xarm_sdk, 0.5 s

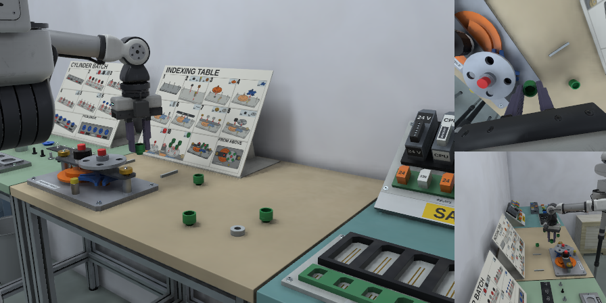R 652 236 104, 0 0 -100, 93 -37 0, 26. Base. Camera -24 -594 368, 75 61 -26, 63 -78 -2
arm.set_servo_cartesian([652.4, 236.4, 104.2, 179.9, 0.1, 68.4])
arm.set_gripper_position(200)
base.move(0.0, 0.0, 0.0)

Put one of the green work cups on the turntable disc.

arm.set_servo_cartesian([616.5, 319.1, 111.4, 180.0, -0.1, 68.5])
arm.set_gripper_position(131)
base.move(-0.1, 0.0, 0.0)
